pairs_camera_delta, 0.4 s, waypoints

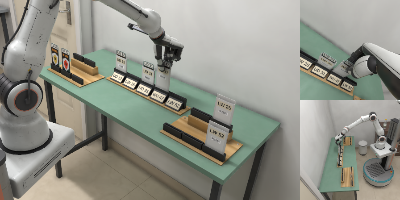R 65 -151 1459, -1 84 54, 66 -40 63, 0, tips 22 57 176, 33 77 178, 12 77 178, -14 58 83, -29 54 77. Base. Camera 770, 5 -86 -50

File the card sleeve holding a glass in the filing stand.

position x=-2 y=+29 z=+16 rotation rx=+0.1 ry=+0.1 rz=-0.1 grip=+1 thumb thumb_x=+5 thumb_y=+39 thumb_z=-18 index index_x=-4 index_y=-19 index_z=-8 middle middle_x=-5 middle_y=-20 middle_z=-11 ring ring_x=+0 ring_y=+0 ring_z=-1 little little_x=+1 little_y=+0 little_z=+0 | base forward=+0 left=+0 turn_left=+0.0
